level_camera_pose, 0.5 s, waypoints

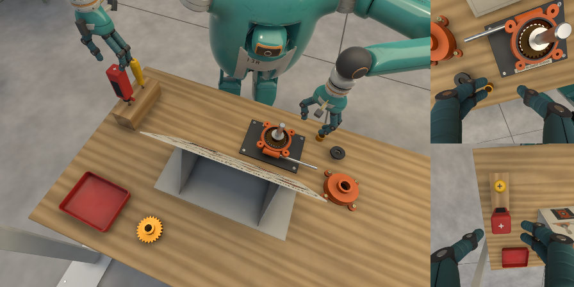R -272 468 528, 2 100 -4, 92 -3 -38, 62, tips 0 -40 145, 12 40 147, -12 39 147. L 330 611 432, 1 100 -1, -74 1 67, 49, tips 0 34 145, 12 -33 147, -12 -33 146. Base. Camera 727, 3 87 50, 100 -3 0
R432617382502600496592497462062t500500500i500500500m500500500 L582653358501600499426501567049t500500500i500500500m500500500 B500500500

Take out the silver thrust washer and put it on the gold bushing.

R432617382502600496592496462063t500499500m500501500 L558642354501600500426500567049i500501500
